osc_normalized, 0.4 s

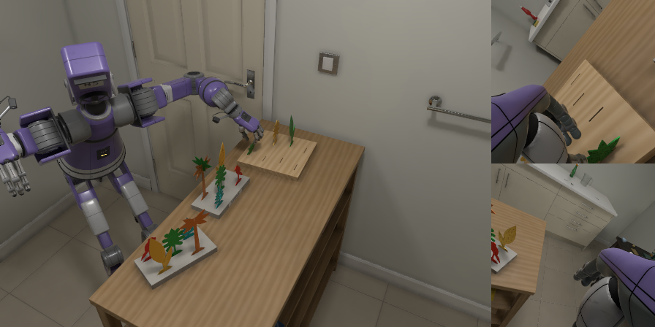R 377 -327 357, 0 0 -100, 100 0 0, 96, tips 15 -12 123, 21 106 124, 4 106 125, -13 107 122. L 336 524 91, -13 27 -95, -89 -45 0, 20, tips 15 -29 124, 21 -65 126, 4 -64 125, -13 -65 121. Base. Camera 1410 -376 1042, -62 50 -61, 63 78 0

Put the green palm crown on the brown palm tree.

[0.000, 0.000, 0.000, 0.000, 0.000, 0.000, -1.00, 0.000, 0.000, 0.000, 0.000, 0.000, 0.000, 0.000, 0.000, 0.000, 0.000, 0.000, 0.000, 0.000, 0.002, -0.171, 0.000, 0.000, 0.000, 0.73, 0.000, -0.020, 0.000, 0.000, 0.019, -0.003, 0.000, 0.010, -0.006, 0.000, 0.025, 0.000, 0.000, 0.000, 0.000]
